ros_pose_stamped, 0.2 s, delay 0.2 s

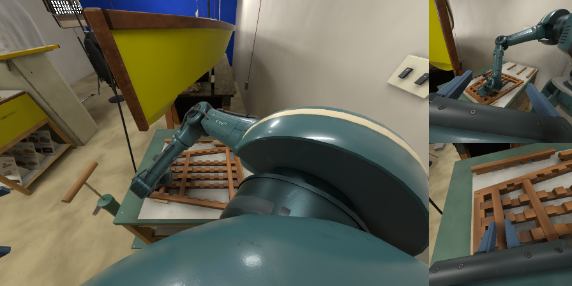R 503 -250 46, 43 -63 -65, -80 -60 5, 19. L 446 97 336, -25 -97 -7, -94 26 -21, 110. Base. Head -53 43. Camera 79 -66 612, 44 -58 -69, -80 -60 0
right_pose: {position: {x: 0.5035, y: -0.2500, z: 0.0460}, orientation: {x: 0.817, y: -0.396, z: 0.363, w: 0.208}}
right_gripper: {position: 0.0188}
left_pose: {position: {x: 0.4458, y: 0.0970, z: 0.3356}, orientation: {x: 0.386, y: -0.621, z: 0.473, w: 0.492}}
left_gripper: {position: 0.1100}
base: {forward: 0.0000, left: 0.0000, turn_left: 0.000}
head: {pan: -0.926, tilt: 0.758}

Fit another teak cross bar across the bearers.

right_pose: {position: {x: 0.5026, y: -0.2508, z: 0.0403}, orientation: {x: 0.812, y: -0.408, z: 0.375, w: 0.184}}
right_gripper: {position: 0.0000}
left_pose: {position: {x: 0.4459, y: 0.0970, z: 0.3355}, orientation: {x: 0.386, y: -0.621, z: 0.473, w: 0.492}}
